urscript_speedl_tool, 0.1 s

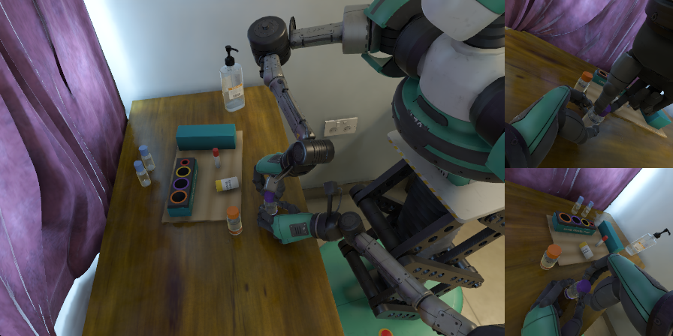R 3 661 556, -1 100 1, -71 -1 70, 20, tips 16 26 125, 24 62 125, 6 60 125, -10 43 56, -22 42 51. L 5 709 545, -39 43 82, 90 -1 43, 27, tips 15 -24 124, 23 -65 125, 6 -65 125, -10 -43 56, -22 -42 51. Base. Camera 1508, -4 72 70, 100 6 0

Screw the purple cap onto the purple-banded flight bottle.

speedl(in_tool([0.000, 0.000, 0.000, 0.00, 0.00, 0.00]), a=5) # right
rq_move(241) # right
set_thumb([0.000, 0.000, 0.000]) # right
set_index([0.000, 0.000, 0.000]) # right
set_middle([0.000, 0.000, 0.000]) # right
set_ring([0.000, 0.000, 0.000]) # right
set_little([0.000, 0.000, 0.000]) # right
speedl(in_tool([0.000, 0.000, 0.000, 0.00, 0.00, 0.00]), a=5) # left
rq_move(224) # left
set_thumb([0.000, 0.000, 0.000]) # left
set_index([0.000, 0.000, 0.000]) # left
set_middle([0.000, 0.000, 0.000]) # left
set_ring([0.000, 0.000, 0.000]) # left
set_little([0.000, 0.000, 0.000]) # left
set_base([0.000, 0.000, 0.00])
